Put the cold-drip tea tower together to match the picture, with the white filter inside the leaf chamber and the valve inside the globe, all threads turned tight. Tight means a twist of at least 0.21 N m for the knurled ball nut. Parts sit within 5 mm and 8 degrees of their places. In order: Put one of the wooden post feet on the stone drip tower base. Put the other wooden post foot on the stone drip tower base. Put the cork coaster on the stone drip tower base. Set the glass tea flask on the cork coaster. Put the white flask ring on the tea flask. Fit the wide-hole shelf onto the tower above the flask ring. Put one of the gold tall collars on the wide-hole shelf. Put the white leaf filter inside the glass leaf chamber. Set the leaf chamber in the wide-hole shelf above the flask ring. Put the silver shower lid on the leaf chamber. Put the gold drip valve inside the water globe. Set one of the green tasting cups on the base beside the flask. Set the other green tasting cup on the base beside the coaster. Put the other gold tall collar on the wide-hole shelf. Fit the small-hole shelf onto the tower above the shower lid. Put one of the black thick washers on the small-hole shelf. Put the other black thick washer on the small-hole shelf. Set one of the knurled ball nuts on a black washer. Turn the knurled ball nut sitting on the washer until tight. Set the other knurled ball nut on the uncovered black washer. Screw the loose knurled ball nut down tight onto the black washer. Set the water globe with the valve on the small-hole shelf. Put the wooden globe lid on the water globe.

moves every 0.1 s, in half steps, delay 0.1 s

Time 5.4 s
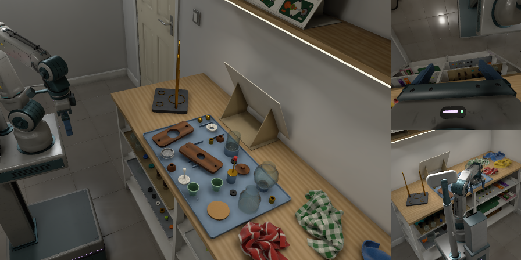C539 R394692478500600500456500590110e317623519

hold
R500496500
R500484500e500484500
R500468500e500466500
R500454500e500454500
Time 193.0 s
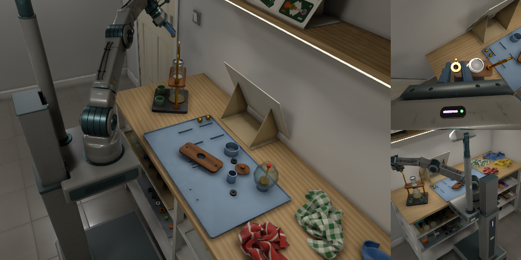C539 R484667651566575503505500400023e430639564

R544520501
R529522502
R512522501501500498500
R501524498
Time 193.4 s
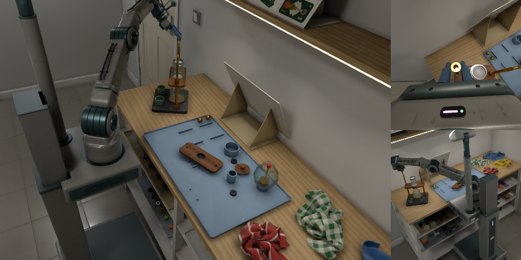C539 R491672652566575503505500400023e434641565

R498526499
R501528498
R500530500
R500524500
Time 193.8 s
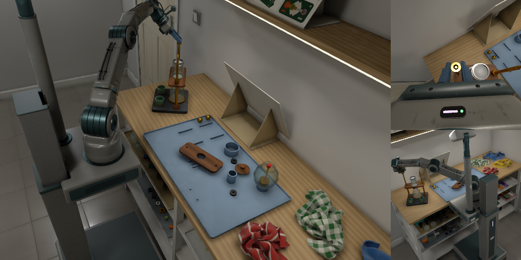C539 R491677652567574503505500400023e433639564

R500518500
hold
hold
hold
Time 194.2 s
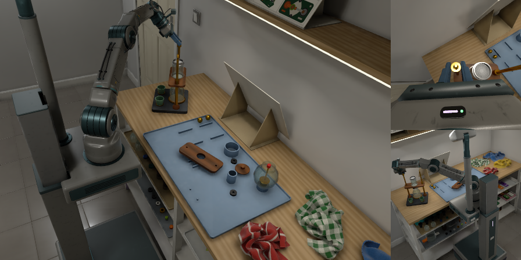C539 R491681652567574503505500400023e432639564

R500518500
R500538500
R500568500
R500588500
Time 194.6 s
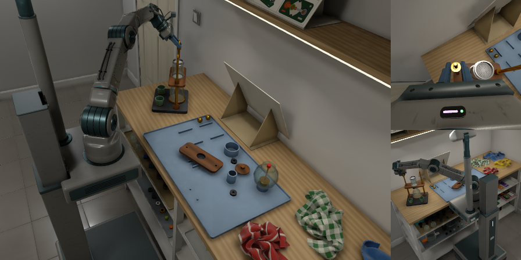C539 R491686652567574503505500400023e432639564

R500604500
R500602500
R500584500
R500562500e491520511
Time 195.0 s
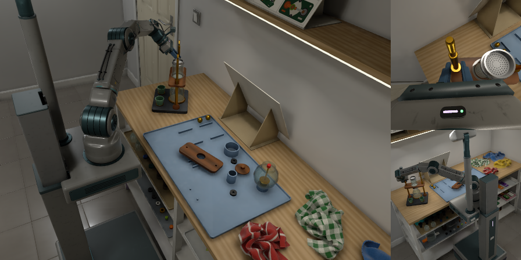C539 R491706652567574503505500400023e431643566

R500536500e491514508
R500524500
R500510500
hold
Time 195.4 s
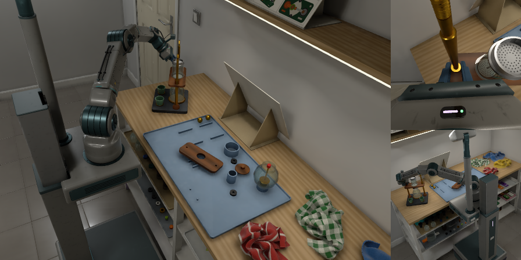C539 R491714652567574503505500400023e430646568

hold
R500502500500500500510
R500502500500500500507
hold
hold
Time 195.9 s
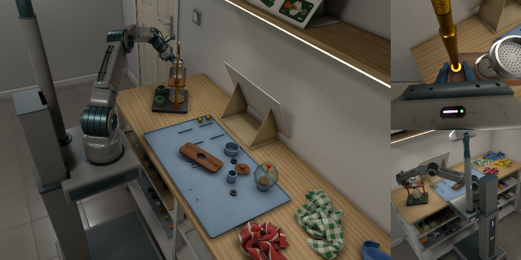C539 R491714652567574503505500400030e429646568

R494492498
R484480498
R467458497
R450436497
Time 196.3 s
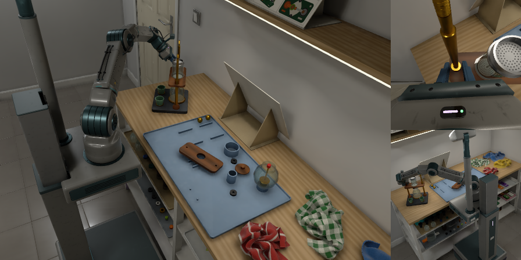C539 R489712652567574503505500400030e429645568

R452438496
R473464499
hold
hold
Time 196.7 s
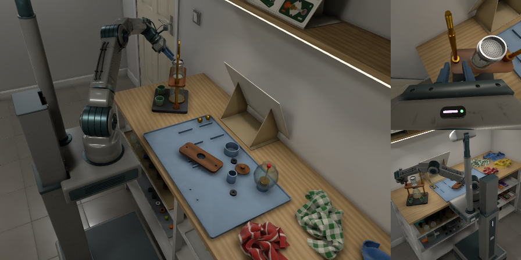C539 R481702651567574504505500400030e425639565

hold
R494466495499500502540
R489436489499504504540
R482436461501516511540
